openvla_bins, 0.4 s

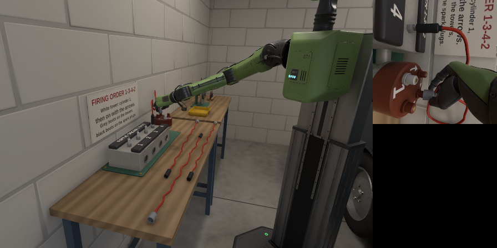R -161 -92 1373, -28 31 91, -95 3 -30, 11, tips 11 30 125, 25 59 127, 3 53 126, -10 43 55. Base. Camera 516, 3 -95 -32

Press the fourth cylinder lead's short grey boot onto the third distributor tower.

129 128 127 129 128 127 1 128 128 128 128 128 128 128 128 128 128 128 128 128 128 128
